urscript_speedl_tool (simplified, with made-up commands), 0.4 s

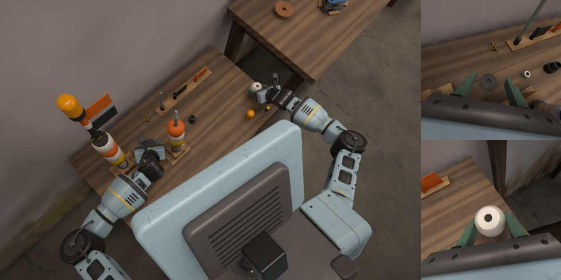R 361 1045 618, -33 71 63, 89 0 46, 57. L -123 1034 319, -14 72 68, 98 1 19, 62. Base. Camera 1698, 12 94 31, 99 -13 0

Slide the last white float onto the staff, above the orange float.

right: speedl(in_tool([0.075, -0.142, -0.154, 0.12, 0.00, -0.12]), a=5)
right: rq_move(132)
left: speedl(in_tool([0.000, 0.000, 0.000, 0.00, 0.00, 0.00]), a=5)
left: rq_move(111)
set_base([0.000, 0.000, 0.000])
